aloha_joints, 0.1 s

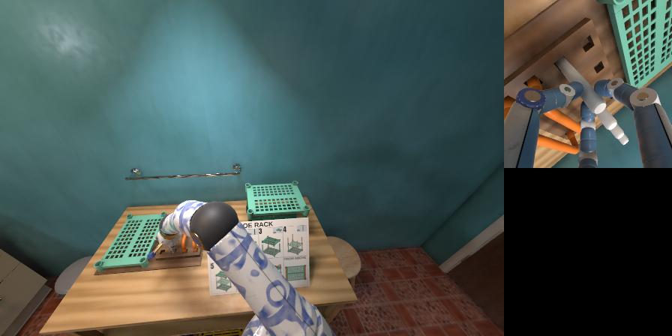R joints -46 49 2 86 -4 15 19, 508 485 120, 34 37 -86, 77 42 49, 16, tips 0 -15 146, 15 8 146, -14 8 146. Torso joints 582. Base. Camera 28 144 825, 83 -7 -56, -8 -100 0
[-0.805, 0.849, 0.030, 1.499, -0.068, 0.262, 0.335, 0.11, 0.000, -0.015, 0.146, 0.015, 0.008, 0.146, -0.014, 0.008, 0.146, 0.582, 0.000, 0.000, 0.000]

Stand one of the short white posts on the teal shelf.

[-0.804, 0.849, 0.030, 1.499, -0.068, 0.261, 0.335, 0.05, 0.000, 0.007, 0.133, -0.014, -0.007, 0.125, 0.014, -0.008, 0.125, 0.582, 0.000, 0.000, 0.000]
